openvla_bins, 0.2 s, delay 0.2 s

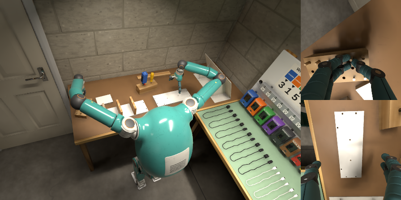R 214 -125 1523, -12 63 77, -40 -74 54, 126, tips 0 -81 142, 12 80 143, -12 80 143. L -561 3 1445, -18 67 72, 24 -68 69, 0, tips 0 10 146, 12 -9 147, -12 -6 146. Base. Camera 1234, 12 -63 -77

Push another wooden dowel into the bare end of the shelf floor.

128 128 128 128 128 128 255 128 128 128 128 128 128 128 128 128 129 124 123 128 128 128 0 128 128 128 128 128 128 128 128 128 128 128 128
